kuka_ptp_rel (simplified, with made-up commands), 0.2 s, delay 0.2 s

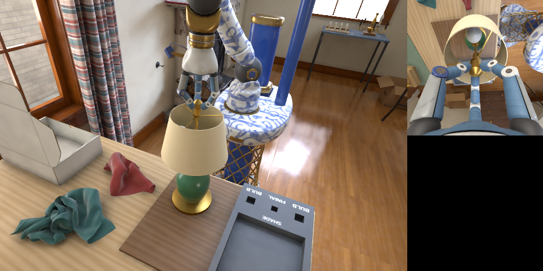R joints 57 33 80 87 -33 87 -121, 500 -28 395, 0 0 -100, -81 58 0, 20, tips 0 -17 146, 16 9 146, -16 9 146. Torso joints 553. Base. Camera 1039 201 704, -76 -29 -58, -40 91 7

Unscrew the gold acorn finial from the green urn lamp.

PTP_REL {A1 0.05, A2 1.06, A3 1.31, A4 -0.14, A5 -1.15, A6 0.74, A7 -6.47}
GRIP(4.7)
